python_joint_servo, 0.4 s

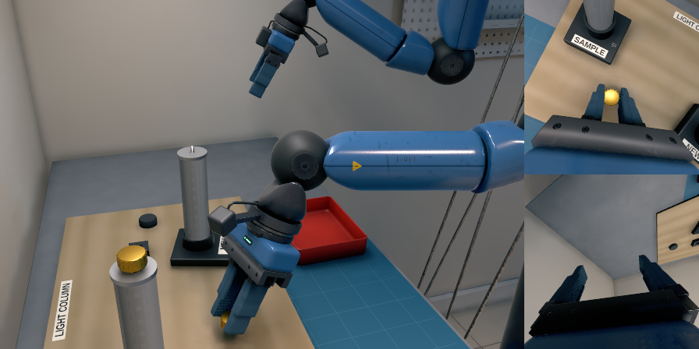R joints 17 -4 125 6 -94 -10, 472 -313 204, 47 -4 -88, 9 100 0, 94. L joints -3 4 87 -14 -67 -148, 556 238 44, 42 20 -88, 43 -90 0, 27. Torso joints 789. Base. Camera 563 737 484, -9 -90 -43, -100 10 0
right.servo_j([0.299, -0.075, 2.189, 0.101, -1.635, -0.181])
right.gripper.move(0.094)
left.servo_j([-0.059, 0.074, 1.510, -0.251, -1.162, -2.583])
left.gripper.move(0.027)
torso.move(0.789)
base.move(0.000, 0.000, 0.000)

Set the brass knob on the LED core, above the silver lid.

right.servo_j([0.299, -0.074, 2.187, 0.102, -1.635, -0.181])
left.servo_j([-0.133, 0.099, 1.695, -0.248, -1.371, -2.605])
left.gripper.move(0.021)
